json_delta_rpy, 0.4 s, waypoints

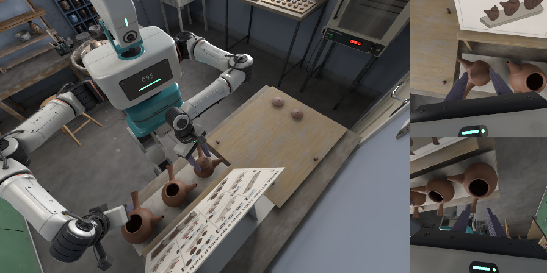R 451 -327 197, -41 13 -90, -30 -96 -1, 45. L 451 8 133, 24 10 -96, 37 -93 0, 64. Base. Camera 758 -133 836, -48 27 -84, 60 80 -9

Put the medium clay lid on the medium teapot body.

{"right": {"position": {"x": -0.1, "y": 0.0, "z": -0.1}}, "left": {"position": {"x": 1.0, "y": 41.3, "z": 32.7}, "rotation": {"roll": -0.1, "pitch": -0.1, "yaw": 2.8}, "grip": 0.62}, "base": {"forward": 0.1, "left": -0.1, "turn_left": 0.0}}
